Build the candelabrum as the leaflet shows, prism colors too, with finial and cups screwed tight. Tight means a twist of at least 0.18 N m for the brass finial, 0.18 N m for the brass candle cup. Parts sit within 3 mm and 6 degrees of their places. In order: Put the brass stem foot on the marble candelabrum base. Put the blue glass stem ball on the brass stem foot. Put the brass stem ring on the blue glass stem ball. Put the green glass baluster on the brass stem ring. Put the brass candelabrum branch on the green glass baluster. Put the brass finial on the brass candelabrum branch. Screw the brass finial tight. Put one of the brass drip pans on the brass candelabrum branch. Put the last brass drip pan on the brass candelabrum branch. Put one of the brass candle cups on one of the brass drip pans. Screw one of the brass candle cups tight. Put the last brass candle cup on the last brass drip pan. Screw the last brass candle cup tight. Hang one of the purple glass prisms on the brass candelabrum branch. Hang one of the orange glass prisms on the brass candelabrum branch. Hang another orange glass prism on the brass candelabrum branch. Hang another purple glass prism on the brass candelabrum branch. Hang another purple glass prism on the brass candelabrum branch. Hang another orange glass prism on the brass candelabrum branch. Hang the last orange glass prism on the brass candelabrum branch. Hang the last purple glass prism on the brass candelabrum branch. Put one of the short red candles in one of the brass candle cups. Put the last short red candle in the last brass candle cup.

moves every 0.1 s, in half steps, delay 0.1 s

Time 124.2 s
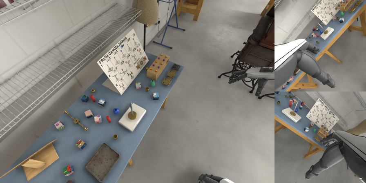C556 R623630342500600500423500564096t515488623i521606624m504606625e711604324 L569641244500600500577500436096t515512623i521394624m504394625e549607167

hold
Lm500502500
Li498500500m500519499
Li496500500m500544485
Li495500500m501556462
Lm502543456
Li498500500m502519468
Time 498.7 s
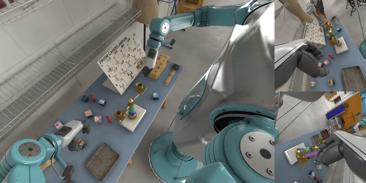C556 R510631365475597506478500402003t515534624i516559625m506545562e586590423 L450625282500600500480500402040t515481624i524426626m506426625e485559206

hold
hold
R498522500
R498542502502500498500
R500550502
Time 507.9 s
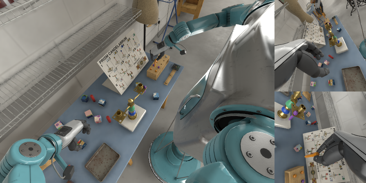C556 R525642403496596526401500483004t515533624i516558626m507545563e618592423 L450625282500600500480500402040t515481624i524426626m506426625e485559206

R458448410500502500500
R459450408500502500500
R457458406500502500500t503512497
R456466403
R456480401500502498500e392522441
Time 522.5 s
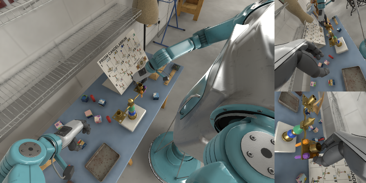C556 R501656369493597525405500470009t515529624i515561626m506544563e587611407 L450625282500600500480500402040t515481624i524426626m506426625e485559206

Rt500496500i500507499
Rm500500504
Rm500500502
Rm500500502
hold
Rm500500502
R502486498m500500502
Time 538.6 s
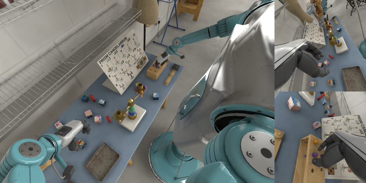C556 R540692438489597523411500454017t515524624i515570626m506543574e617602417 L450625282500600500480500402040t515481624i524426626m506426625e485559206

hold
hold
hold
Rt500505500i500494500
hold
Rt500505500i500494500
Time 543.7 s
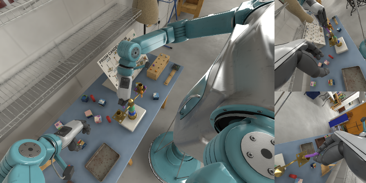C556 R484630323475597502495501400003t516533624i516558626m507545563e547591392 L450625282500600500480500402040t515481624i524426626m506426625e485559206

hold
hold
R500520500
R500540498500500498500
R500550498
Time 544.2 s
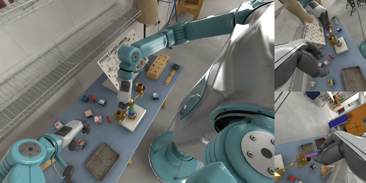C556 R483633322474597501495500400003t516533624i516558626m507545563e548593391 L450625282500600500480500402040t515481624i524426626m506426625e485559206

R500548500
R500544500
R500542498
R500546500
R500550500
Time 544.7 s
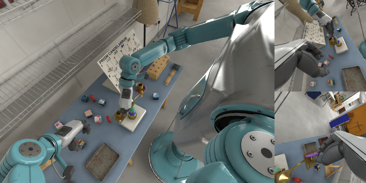C556 R484646322475597501495500400003t516533624i516558626m507545563e550598388 L450625282500600500480500402040t515481624i524426626m506426625e485559206

R500548500
R500540500
R502524500
R500508500
hold
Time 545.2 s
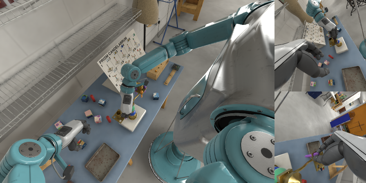C556 R484656321475597501495500400003t516533624i516558626m507545563e552602385 L450625282500600500480500402040t515481624i524426626m506426625e485559206

hold
Rt500506498i501494498
Rt500501500i500499500
Rt500499500i500501500
R500500500t500498500i500502500
Rt500498500i500502500
Rt500497500i499503500
Rt500492500i499510499m500499504
Ri499513499
Rt500496500i500508499m500499508
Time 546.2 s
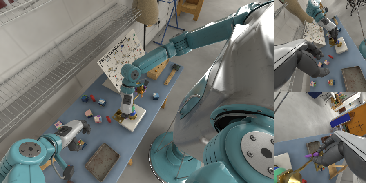C556 R484656321475597501495500400010t515528625i515563626m507544563e552602385 L450625282500600500480500402040t515481624i524426626m506426625e485559206

Ri500502500m500500505
Rm500500506
Rm500500502
Rm500500502
Rm500500502
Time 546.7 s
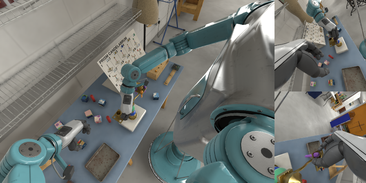C556 R483656321475597501495500400018t515524625i515570626m507543572e552602385 L450625282500600500480500402040t515481624i524426626m506426625e485559206

R504486501
R512460502e498484524
R523442522500506500500
R531438554501516496500
R539442580499526494500
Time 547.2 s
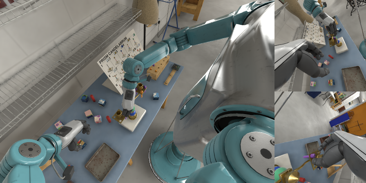C556 R487648325475597502492500400017t515524625i515570626m507543574e552600391 L450625282500600500480500402040t515481624i524426626m506426625e485559206

R542446590499528494500
R541452592499528494500
R541456594499528494500
R544462597497530493500
R546470601497530493500
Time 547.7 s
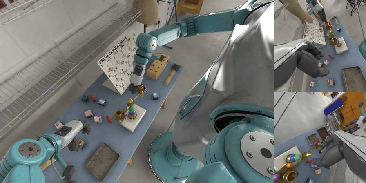C556 R498635349481598507467500406017t515524625i515570626m507543574e566595410 L450625282500600500480500402040t515481624i524426626m506426625e485559206

R545478603497530493500
R545486603497530493500
R545492603497530493500
R545500603497528493500
R546510601497528495500
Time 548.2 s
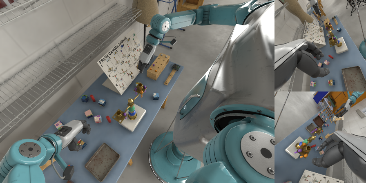C556 R510630376488599508442500418017t515524625i515570626m507543574e588589424 L450625282500600500480500402040t515481624i524426626m506426625e485559206

R546524601497530495500e582472520
R542538596497530495500e575474513
R541552592497532495500
R538562588497532495500
R535572581495532495500
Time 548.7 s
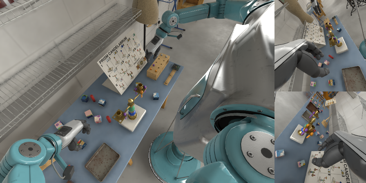C556 R521639401494600507422500437017t515524625i515570626m507543574e609583429 L450625282500600500480500402040t515481624i524426626m506426625e485559206

R532580574494532497500
R531586568496530497500
R531590566496530497500
R530590564496528497500
R528590562496528497500
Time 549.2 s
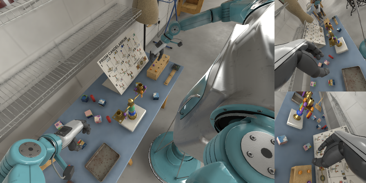C556 R530661420499600503408500461017t515524625i515570626m507543574e617586427 L450625282500600500480500402040t515481624i524426626m506426625e485559206

R525590559496530499500
R521582546496524499500
R514566527
R504544511502504500500
R501520504
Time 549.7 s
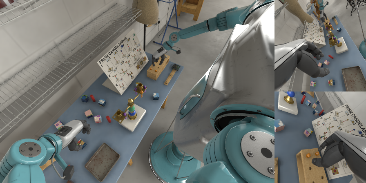C556 R535682432500600499402500478017t515524625i515570626m507543574e615595422 L450625282500600500480500402040t515481624i524426626m506426625e485559206

R500504502
R500500500500500500500
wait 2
R493520491
R491542482
R493552483
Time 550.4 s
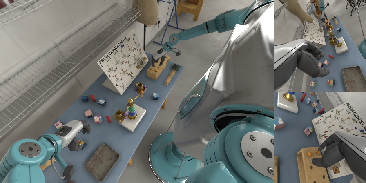C556 R534685431500600500402500479017t515524625i515570626m507543574e614597421 L450625282500600500480500402040t515481624i524426626m506426625e485559206

R497546491
R498528498
hold
hold
hold
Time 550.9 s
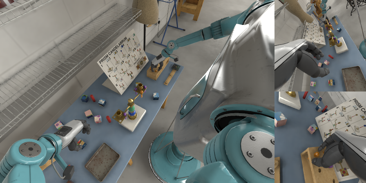C556 R533694429500600500402500479017t515524625i515570626m507543574e610603417 L450625282500600500480500402040t515481624i524426626m506426625e485559206

Rt500506500i500494500
hold
Rt500506500i500494500
Rt500505500i501494500
Rt500505500i501494500
Rt500505500i501494500
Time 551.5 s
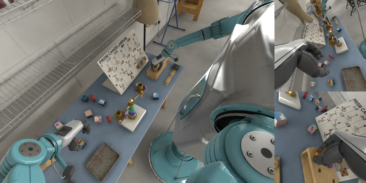C556 R533694429500600500402500479007t515531625i515563626m507543574e610603417 L450625282500600500480500402040t515481624i524426626m506426625e485559206

Rt500501500i500497500
Rt500505498i500494498
Rt500509496i501490496m500500497
Rt501513495i502488495
Rt501512496i502489496m500500497
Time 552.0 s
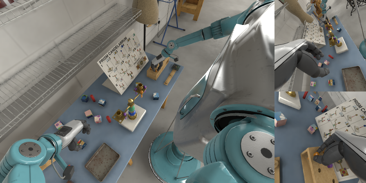C556 R533694429500600500402500479003t515533624i516559625m507543572e610603417 L450625282500600500480500402040t515481624i524426626m506426625e485559206

Rt501510497i501491497m500500497
R500486500t501506499i501494499m500500497e504486511
R500462500t501505499i501495499m500500497e514468523
R500438502m500500497
R500424500
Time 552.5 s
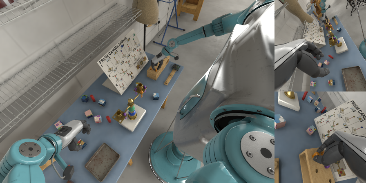C556 R533689429500600500402500479003t515533624i516559626m507543568e611600419 L450625282500600500480500402040t515481624i524426626m506426625e485559206

R493422495t502507498i501494498m500501498
R480424486t502508498i501492498m500501498
R458432475500498500500t502507498i501494498m500501498
R433442462t501506499i500495499
R419450452498498500500i500495498
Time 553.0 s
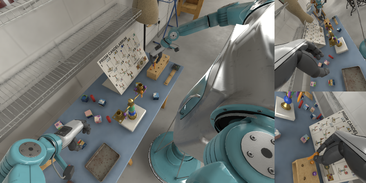C556 R527669425500600501402500478004t515533624i516559626m507545565e615590425 L450625282500600500480500402040t515481624i524426626m506426625e485559206

R416450447498498500500m500500501
R418450444500498500500
R424450436
R431448429500498500500
R435448426
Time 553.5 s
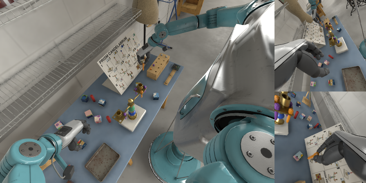C556 R506656410501600500403501477004t515533625i516560625m507545566e601593424 L450625282500600500480500402040t515481624i524426626m506426625e485559206

R440448423500498502500e439502490
R445450418500496502500
R450450414
R452450413500498500500
R456452411
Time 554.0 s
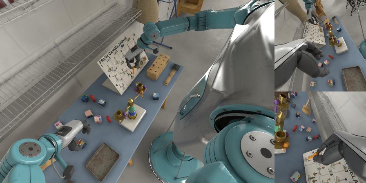C556 R492643389500600500403500475004t515533625i516560625m507545566e585594420 L450625282500600500480500402040t515481624i524426626m506426625e485559206

R459454408500498500500
R461456404
R464460403500498500500
R468464399500496500500
R473470398e435492452
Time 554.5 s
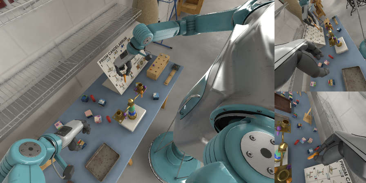C556 R482631364500600500404500473004t515533625i516560625m507545566e567595411 L450625282500600500480500402040t515481624i524426626m506426625e485559206

R479476395
R486482392
R490488391500498500500
R494494390
R498500392500498502500
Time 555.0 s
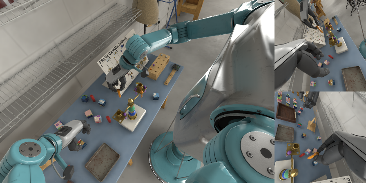C556 R478626336501600501404501472004t515533625i516560625m507545566e551594396 L450625282500600500480500402040t515481624i524426626m506426625e485559206

R502506393e462492437
R503516413500498500500e467478458
R501530447t501506498e477478478
R500530478t501507498i501493498e491488492
R501516492t501509497i501492497m500500499e498496500
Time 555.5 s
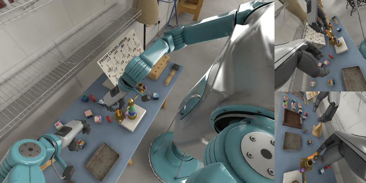C556 R478631315500600501404501471004t515533624i516560625m507545566e542591382 L450625282500600500480500402040t515481624i524426626m506426625e485559206

R500504498t501507498i501493498m500500498
Rt501505499i501495499m500500499
hold
R500502502m500500501
R500520502e501498504
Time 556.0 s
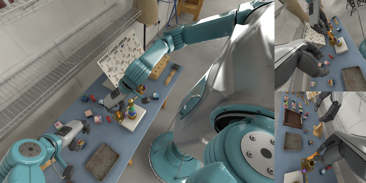C556 R478632314500600500404500471004t515533625i516560626m507545564e542591382 L450625282500600500480500402040t515481624i524426626m506426625e485559206

R500540500e499496504
R498548500e504504503
R500546500498500500500e507514497
R500544500
R500542502
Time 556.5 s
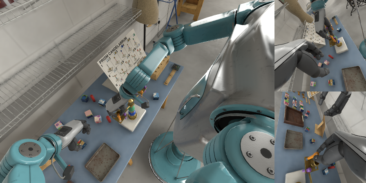C556 R478642314501600500404500471004t515533625i516560626m507545565e543592382 L450625282500600500480500402040t515481624i524426626m506426625e485559206

R500546500
R500550500
R500548500e515528486
R500540500
R502522500
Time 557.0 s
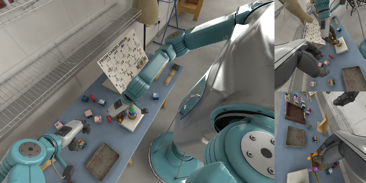C556 R478654314501600500404501471004t515533625i516560626m507545565e546598379 L450625282500600500480500402040t515481624i524426626m506426625e485559206

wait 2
R500500500
hold
Rt500503499i500497499
Rt499500500i500499500
Rt500499500i500501500
Rt500498500i500502500
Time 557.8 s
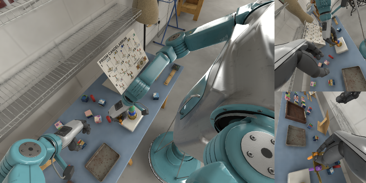C556 R478656314500600500404500471005t515533625i516561626m507545565e547599379 L450625282500600500480500402040t515481624i524426626m506426625e485559206

Rt501498500i500502500
Rt501497500i500503500
Rt500492500i499508500m500499503
Rt500494500m500498504
Rm499500503
